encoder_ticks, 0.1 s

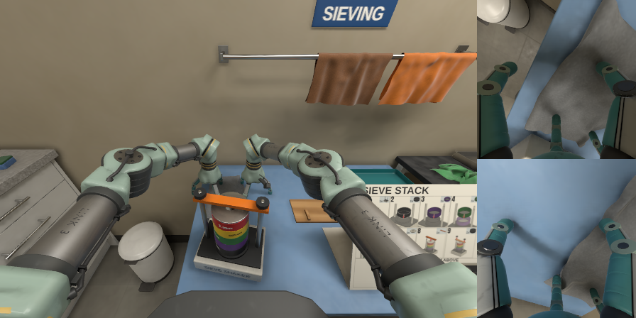R joints 87 0 -116 37 -96 86 99, 645 -59 814, 0 0 -100, -3 100 0, 142, tips 0 -80 147, 70 39 147, -69 40 147. L joints 88 10 -111 48 -104 87 -17, 641 121 816, 0 4 -100, 87 -48 -2, 133, tips 0 75 147, 65 -37 147, -64 -38 147. Torso joints 334. Base. Head 0 36. Camera 114 0 1385, 81 0 -59, 0 -100 0
3040,2047,730,2472,959,3025,3170,142,0,-80,147,70,39,147,-69,40,147,3045,2157,781,2596,860,3040,1857,133,0,75,147,65,-37,147,-64,-38,147,334,0,0,2048,2049,2457

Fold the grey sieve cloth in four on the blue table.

3031,2018,725,2425,960,3039,3133,142,0,-80,147,68,40,147,-68,40,147,3044,2156,780,2597,857,3036,1861,131,0,74,147,65,-37,147,-62,-36,147,334,0,0,2048,2049,2455
